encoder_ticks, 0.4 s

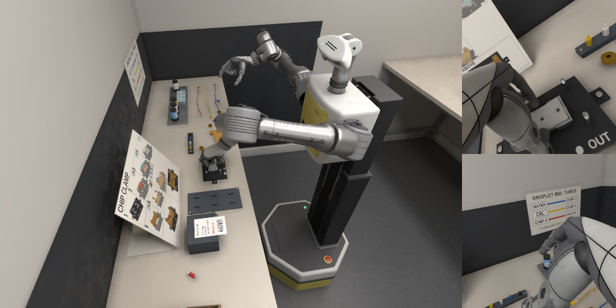R joints -5 80 51 143 -109 83 -84, 429 -349 322, 59 41 -70, 72 -66 22, 51, tips 11 5 134, 16 97 136, 6 47 80, -11 43 71. L joints 107 25 -107 103 -121 59 -63, 557 -64 27, 1 -9 -100, -100 0 -1, 23, tips 15 -23 122, 17 -75 124, 7 -48 70, -11 -45 62. Torso joints 727. Base. Camera 571 818 891, -9 -73 -67, -99 14 -2
1986,2963,2633,3674,807,2997,1094,51,11,5,134,16,97,136,6,47,80,-11,43,71,3271,2333,827,3218,672,2723,1336,23,15,-23,122,17,-75,124,7,-48,70,-11,-45,62,727,0,0,2048

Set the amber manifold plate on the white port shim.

1968,2993,2357,3609,773,2776,831,45,11,8,134,16,95,136,6,47,80,-11,44,72,3338,2401,830,3311,689,2796,1429,35,13,-15,125,16,-85,126,7,-47,79,-11,-43,70,727,0,0,2048
